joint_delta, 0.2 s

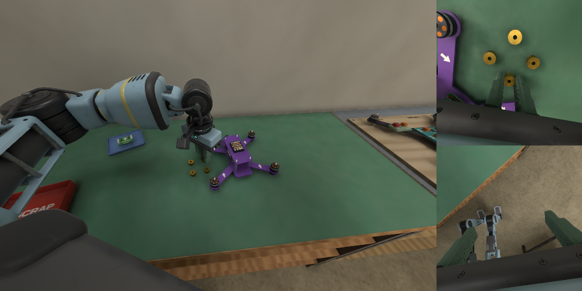R joints 27 122 29 122 128 -90 42, 365 -339 206, 0 0 -100, 0 -100 0, 110. L joints 123 40 -87 105 -89 93 48, 507 177 20, 0 -1 -100, 30 95 -1, 17. Torso joints 328. Base. Head 19 44. Camera 217 27 383, 68 24 -69, 33 -95 0

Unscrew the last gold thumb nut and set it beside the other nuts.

L498500499500498499500495 B500500500
